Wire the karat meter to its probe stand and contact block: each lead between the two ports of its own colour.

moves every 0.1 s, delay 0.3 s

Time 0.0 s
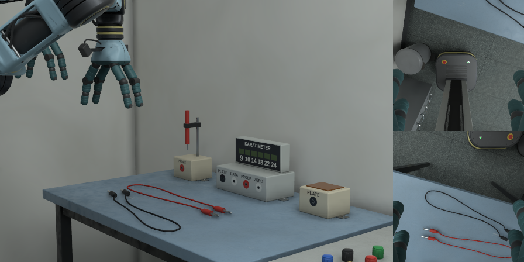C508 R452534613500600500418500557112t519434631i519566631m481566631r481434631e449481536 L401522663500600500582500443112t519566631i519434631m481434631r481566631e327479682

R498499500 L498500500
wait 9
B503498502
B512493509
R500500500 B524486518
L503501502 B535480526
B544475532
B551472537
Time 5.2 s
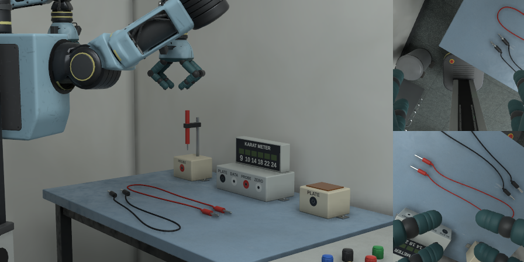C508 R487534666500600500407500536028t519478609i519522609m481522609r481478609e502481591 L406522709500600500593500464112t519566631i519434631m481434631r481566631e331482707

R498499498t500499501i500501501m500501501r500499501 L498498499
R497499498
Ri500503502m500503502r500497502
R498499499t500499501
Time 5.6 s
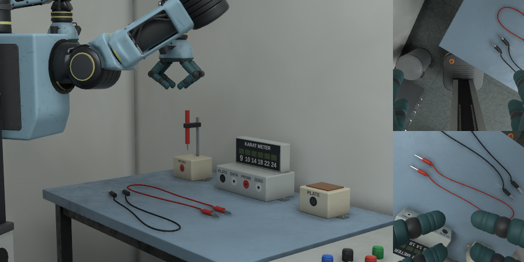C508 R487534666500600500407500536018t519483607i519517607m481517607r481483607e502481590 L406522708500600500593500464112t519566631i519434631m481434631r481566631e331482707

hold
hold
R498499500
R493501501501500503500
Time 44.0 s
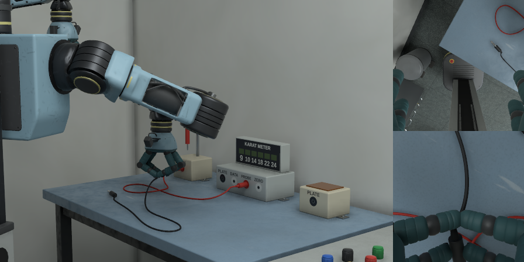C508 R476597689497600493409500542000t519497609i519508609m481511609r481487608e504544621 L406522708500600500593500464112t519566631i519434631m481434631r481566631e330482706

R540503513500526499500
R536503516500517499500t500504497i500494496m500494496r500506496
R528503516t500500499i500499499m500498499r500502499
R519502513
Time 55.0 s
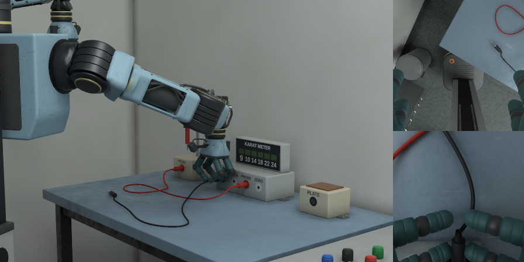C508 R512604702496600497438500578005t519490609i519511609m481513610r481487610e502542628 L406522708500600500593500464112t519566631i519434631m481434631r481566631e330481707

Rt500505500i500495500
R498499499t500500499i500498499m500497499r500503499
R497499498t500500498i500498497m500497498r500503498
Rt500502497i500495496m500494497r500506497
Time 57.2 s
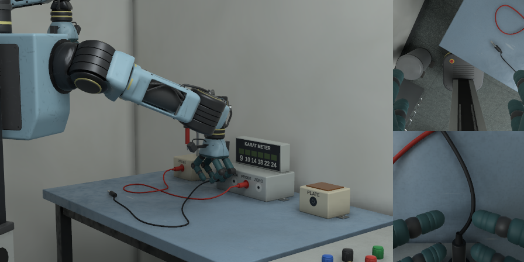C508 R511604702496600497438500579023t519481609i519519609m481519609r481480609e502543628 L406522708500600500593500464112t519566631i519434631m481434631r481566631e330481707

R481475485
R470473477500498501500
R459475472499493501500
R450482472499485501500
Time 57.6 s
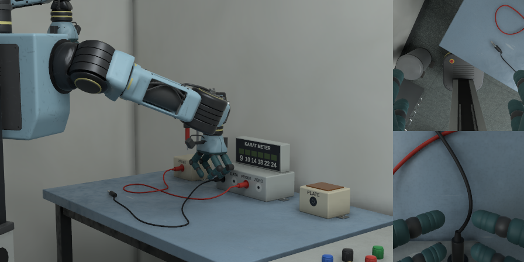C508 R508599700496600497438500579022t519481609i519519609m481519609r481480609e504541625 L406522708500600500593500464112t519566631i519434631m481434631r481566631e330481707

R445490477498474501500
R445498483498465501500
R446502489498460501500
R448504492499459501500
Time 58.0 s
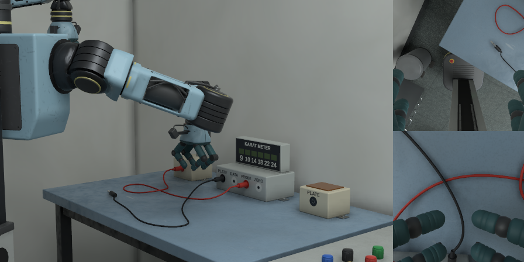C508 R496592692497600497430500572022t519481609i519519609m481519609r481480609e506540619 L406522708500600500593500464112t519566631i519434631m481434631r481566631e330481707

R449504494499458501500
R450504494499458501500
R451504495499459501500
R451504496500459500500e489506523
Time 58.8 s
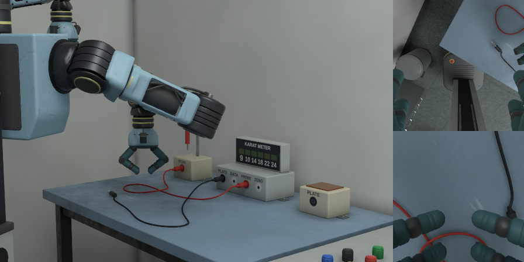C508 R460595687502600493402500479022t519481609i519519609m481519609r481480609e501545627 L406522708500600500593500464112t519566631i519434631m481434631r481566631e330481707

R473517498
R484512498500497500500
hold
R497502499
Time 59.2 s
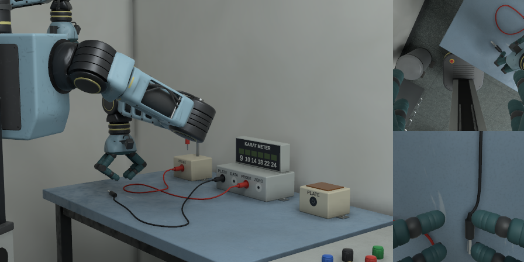C508 R447599686503600493411500455022t519481609i519519609m481519609r481480609e497548633 L405522708500600500593500464112t519566631i519434631m481434631r481566631e330481707

hold
hold
hold
hold
hold
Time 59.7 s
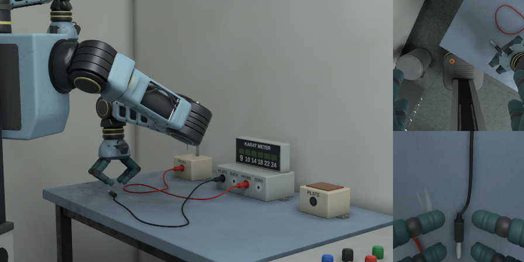C508 R444602686503600493411500454022t519481609i519519609m481519609r481480609e495550635 L405522708500600500593500464112t519566631i519434631m481434631r481566631e330481707

R500499500
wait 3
R499506500501501500500
R499514500
R498520500501501500500
R498522500501501500500
R499520500
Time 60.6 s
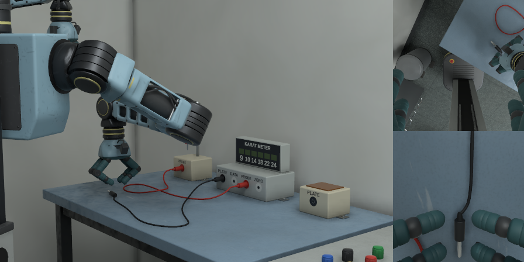C508 R444602686503600493411500454022t519481609i519519609m481519609r481480609e495550635 L405522708500600500593500464112t519566631i519434631m481434631r481566631e330481707

R499516500
hold
hold
hold
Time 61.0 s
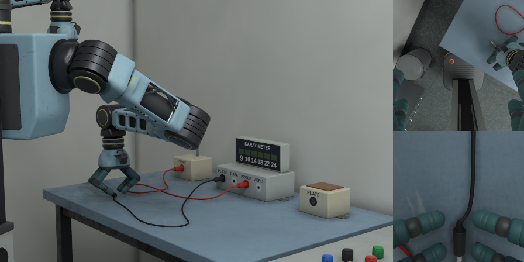C508 R444610687503600494411500455022t519481609i519519609m481519609r481480609e493553634 L405522708500600500593500464112t519566631i519434631m481434631r481566631e330481707

R500501499
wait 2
Rt500505501i500495501m500496501r500504501
Rt500505500i500495500
Rt500505500i500495500m500496500r500504500
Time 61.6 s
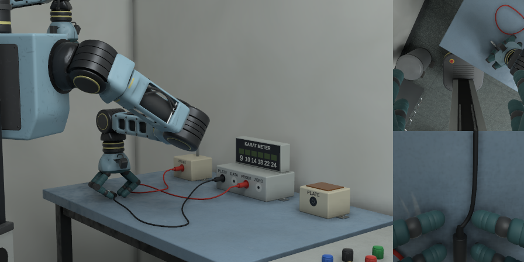C508 R444611687503600495410500455022t519481609i519519609m481519609r481481609e493553633 L405522708500600500593500464112t519566631i519434631m481434631r481566631e330481707

Rt500505500i500495500m500495501r500505501
Rt500505500i500495500
Rt500505500i500495500m500496501r500504501
Rt500505500i500495500m500501500r500499500
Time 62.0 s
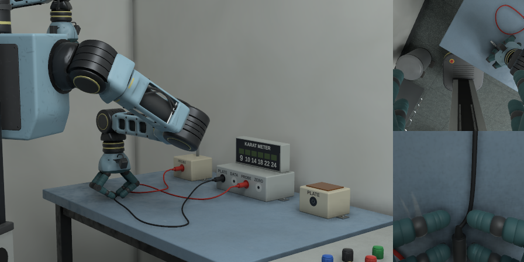C508 R444611687503600495410500455011t519487609i519514609m481515608r481485608e493553633 L405522708500600500593500464112t519566631i519434631m481434631r481566631e330481707

Rt500505500i500495500
Rt500505500i500495500
Rt500505500i500495500
Rt500505500i500495500
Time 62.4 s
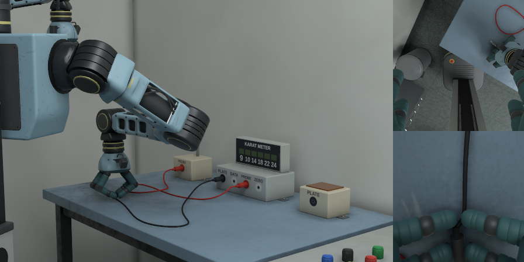C508 R444611687503600495410500455001t519492609i519509609m481513609r481486609e493553633 L405522708500600500593500464112t519566631i519434631m481434631r481566631e330481707

Rt500505499i500494499
R500500499i500494499
R500497499
R500492499t500502498i500498498
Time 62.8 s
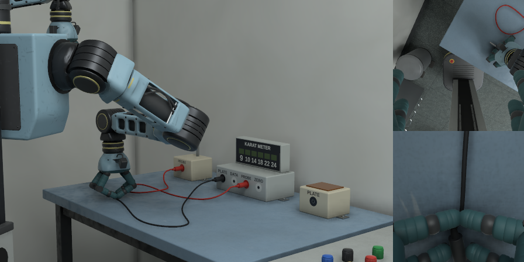C508 R444611687503600494410500456000t519496611i519508610m481514609r481485609e493553633 L405522708500600500593500464112t519566631i519434631m481434631r481566631e330481707

R501485499t500505496i500495496m500496498r500504498
R500480499t500507494i500492492m500493496r500507496
R500478499t500507494i500490492m500492495r500508495
R499482499t500507494i500490492
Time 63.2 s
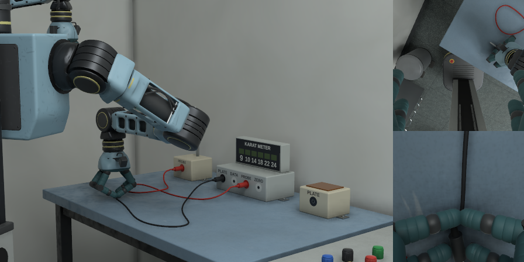C508 R444610687503600494410500455000t519496611i519508611m481514609r481485609e493553634 L405522709500600500593500464112t519566631i519434631m481434631r481566631e330481707

Rt500504495m500497499r500503499
Ri500490493
hold
Rt500502498i500494497m500503502r500497502
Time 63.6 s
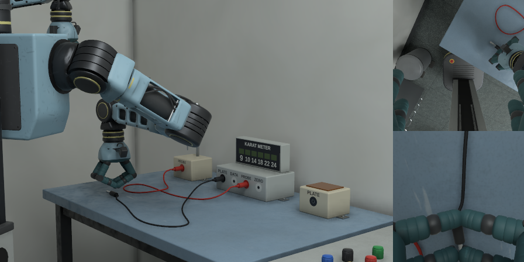C508 R444603687503600494410500455000t519497610i519507610m481507604r481493604e495551634 L405522708500600500593500464112t519566631i519434631m481434631r481566631e330481707

Rt500500499i500497498m500505503r500495503
Ri500498498
Rt500496499i500502498m500505502r500495502
Rt500490499i500509499m500506501r500494501
Rt500485500i500513500m500508501r500492501
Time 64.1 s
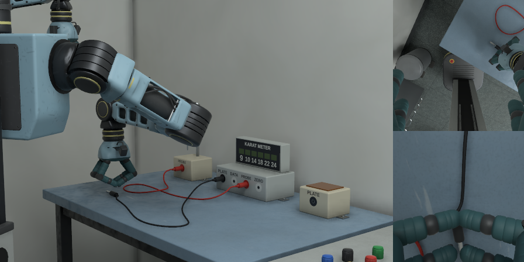C508 R444603687503600494410500455000t519495610i519507610m481510607r481490607e495551634 L405522708500600500593500464112t519566631i519434631m481434631r481566631e330481707

hold
hold
Rt500498500
hold
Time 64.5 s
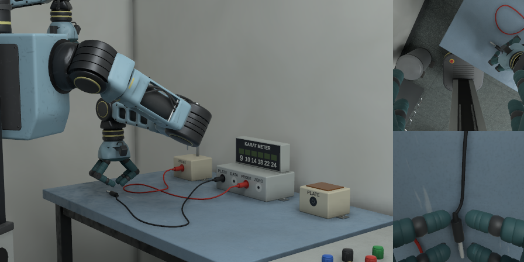C508 R444603687503600494410500455017t519483609i519516609m481517609r481483609e495551634 L405522708500600500593500464112t519566631i519434631m481434631r481566631e330481707

Rt500501500
Ri500499500
Rt500501500
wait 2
R501504500500496500500
R502509501500491500500
R502515501500488500500
R502519501500488500500
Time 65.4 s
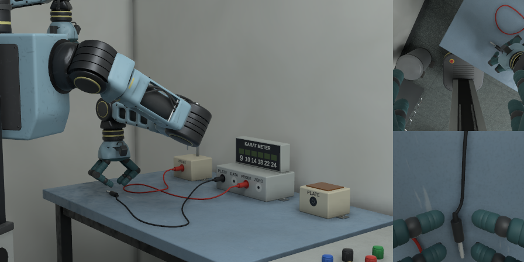C508 R444603687503600494410500455023t519480609i519519609m481519609r481480609e495551634 L405522708500600500593500464112t519566631i519434631m481434631r481566631e330481707

R501519500500491500500
R500516499
R500509499
hold
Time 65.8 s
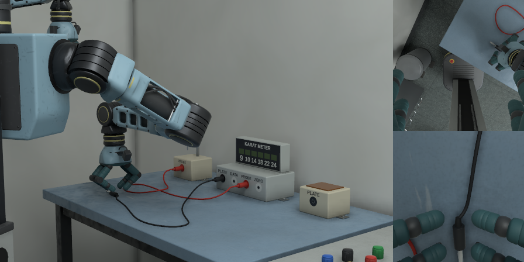C508 R445607687503600494416500446023t519480609i519519609m481519609r481480609e494551634 L405522708500600500593500464112t519566631i519434631m481434631r481566631e330481707

hold
Rt500505500i500495500m500496501r500504501
hold
Rt500505500i500495500m500496501r500504501
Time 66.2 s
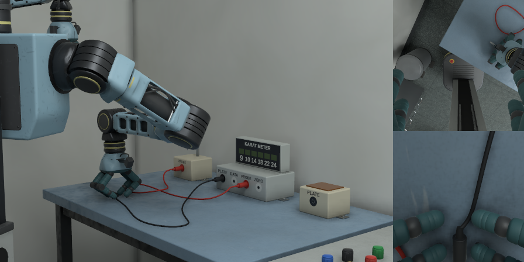C508 R445611687504600495419500442023t519480609i519519609m481519609r481481608e494552634 L405522708500600500593500464112t519566631i519434631m481434631r481566631e330481707

Rt500505500i500495500m500495500r500505500
Rt500505500i500495500m500495500r500505500
Rt500505500i500495500m500495500r500505500
Rt500505500i500495500m500501501r500499501
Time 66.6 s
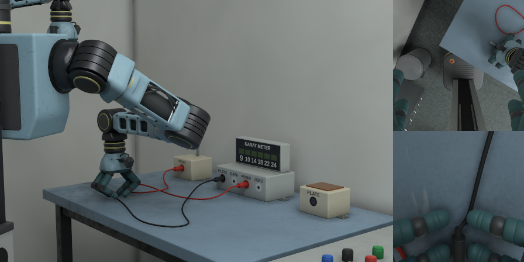C508 R445611687504600495419500442013t519486609i519514609m481515609r481485609e494552634 L405522708500600500593500464112t519566631i519434631m481434631r481566631e330481707

Rt500505500i500495500m500501500r500499500
Rt500505500i500494500
Rt500505500i500494499
Rt500505500i500494499
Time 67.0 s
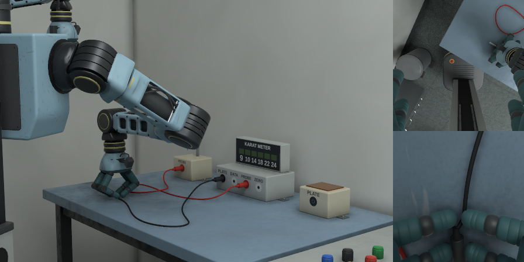C508 R445611687503600495419500442000t519493609i519509610m481513609r481486609e494552634 L405522708500600500593500464112t519566631i519434631m481434631r481566631e330481707

Rt500505499i500494499
hold
R500498500i500493498
R500495500t500503497i500497497m500499499r500501499
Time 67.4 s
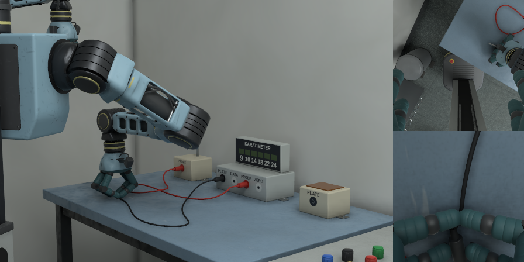C508 R445611687504600494419500442000t519496611i519507611m481514609r481486609e494552634 L405522708500600500593500464112t519566631i519434631m481434631r481566631e330481707

R500488500t500504496i500494495m500496498r500504498
R500482499t500506495i500491493m500493496r500507496
R500478499t500507494i500489491m500492495r500508495
R499480498
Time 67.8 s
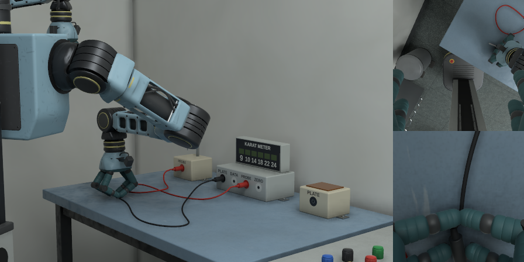C508 R445610687504600494419500442000t519496611i519508612m481514609r481486609e494552634 L405522708500600500593500464112t519566631i519434631m481434631r481566631e330481707

R499486499
hold
Ri500490492
hold
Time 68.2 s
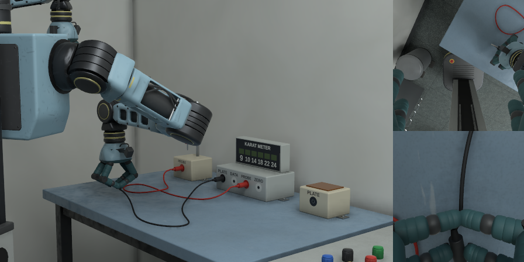C508 R445603687504600495419500442000t519497610i519507610m481512608r481487608e495550634 L405522708500600500593500464112t519566631i519434631m481434631r481566631e330481707

hold
R505497494500503499500
R513493489500507499500
R526489480500513500500
R538486473500518500500
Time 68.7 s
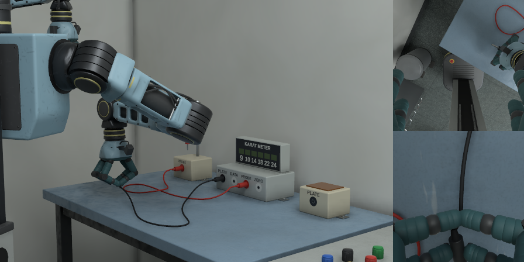C508 R445602687504600495418500442000t519497610i519507610m481512608r481487608e495549635 L405522708500600500593500464112t519566631i519434631m481434631r481566631e330481707

R548487466500523500500
R553491461499526500500
R555495459499527500500
R556498459499528500500
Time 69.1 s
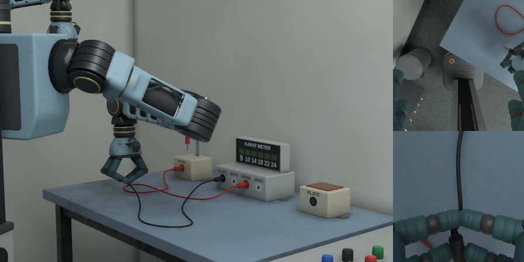C508 R454599681503600494410500455000t519497610i519507610m481512608r481487608e500547627 L405522708500600500593500464112t519566631i519434631m481434631r481566631e330481707

R556499460499528499500
R556500460499528499500
R556500460499527499500
R556499461500527500500
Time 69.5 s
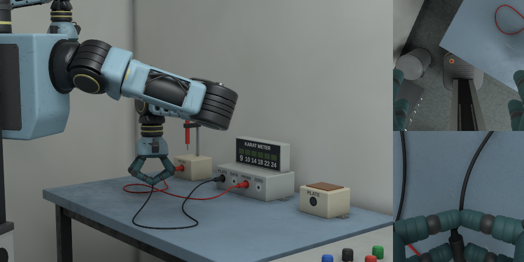C508 R473597667501600494401500486000t519497610i519507610m481512608r481487608e509538607 L406522708500600500593500464112t519566631i519434631m481434631r481566631e330481707

R556499461500528500500
R557499462500528499500
R557499462499528499500
R557499463499528499500e489473476
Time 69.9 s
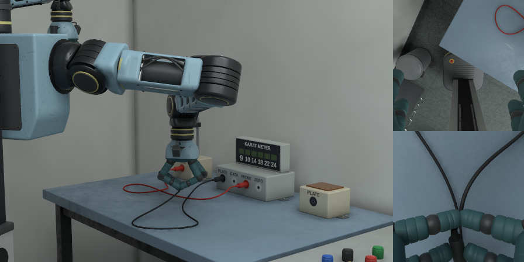C508 R493597654499600493402500518000t519497610i519507610m481512608r481487608e511522589 L406522708500600500593500464112t519566631i519434631m481434631r481566631e330481707

R557499463499528499500
R556499463500527499500
R557499463500527499500
R557499464500527499500
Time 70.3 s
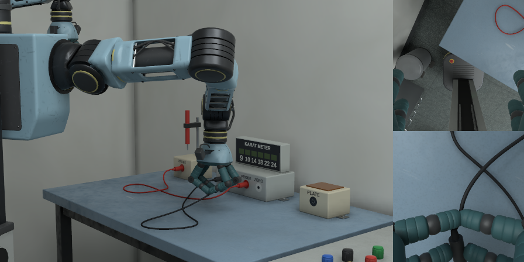C508 R515597640497600494415501553000t519497610i519507610m481512608r481487608e506507577 L406522708500600500593500464112t519566631i519434631m481434631r481566631e330482707

R558500467499527500500
R556501474499524499500
R552503488499518499500
R545504502500512499500
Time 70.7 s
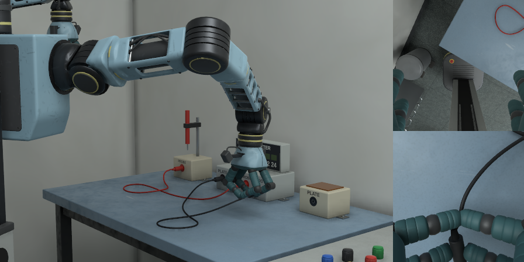C508 R535597628495600495437501577000t519497610i519507610m481512608r481487608e505504574 L406522708500600500593500464112t519566631i519434631m481434631r481566631e330482707

R534504511
R523504513
R512502510
hold
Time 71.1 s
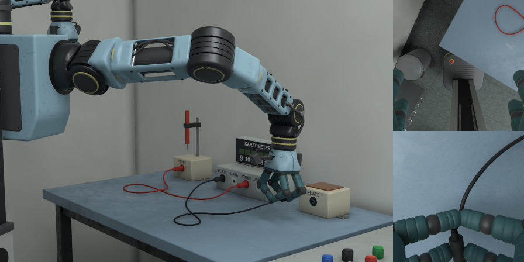C508 R552599627494600496452501588000t519497610i519507610m481512608r481487608e508511579 L406522708500600500593500464112t519566631i519434631m481434631r481566631e330482707

hold
hold
hold
hold
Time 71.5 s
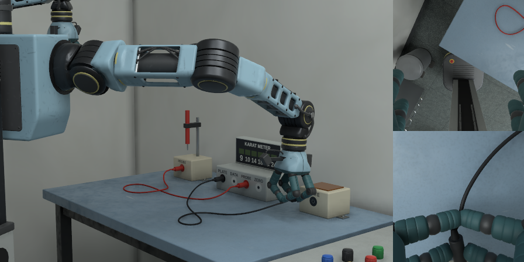C508 R556599629494600496452501588000t519497610i519507610m481512608r481487608e509514581 L406522708500600500593500464112t519566631i519434631m481434631r481566631e330482707

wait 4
R500503500
R503508501
R505510502
R507509504500501500500
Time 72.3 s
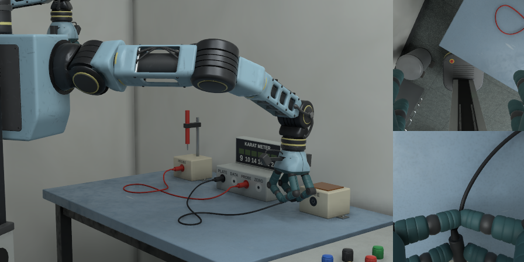C508 R556599629495600496452501588000t519497610i519507610m481512608r481487608e509514582 L406522708500600500593500464112t519566631i519434631m481434631r481566631e330482706

R507505505
R507501505
R507499506
R507499506
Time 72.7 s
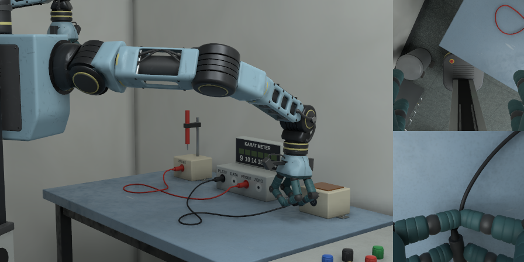C508 R557602630494600496452501588000t519497610i519507610m481512608r481487608e509517584 L406522708500600500593500464112t519566631i519434631m481434631r481566631e330482707

R505499504
hold
hold
hold
